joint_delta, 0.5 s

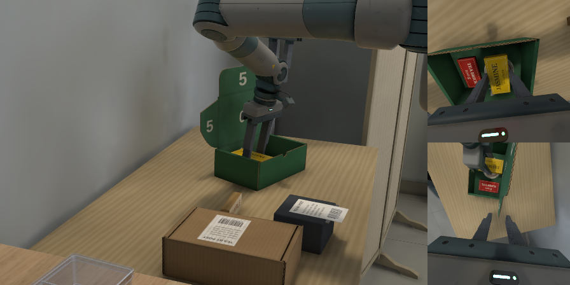R joints 105 31 -112 88 -74 73 -39, 675 -173 253, 0 9 -100, 100 1 0, 40. L joints 90 14 -119 97 -106 61 -89, 603 25 61, 17 1 -99, -1 100 1, 57. Torso joints 765. Base. Camera -282 1215 573, 63 -72 -31, -75 -66 3

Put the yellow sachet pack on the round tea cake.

L480497492487478486500515 B500500500
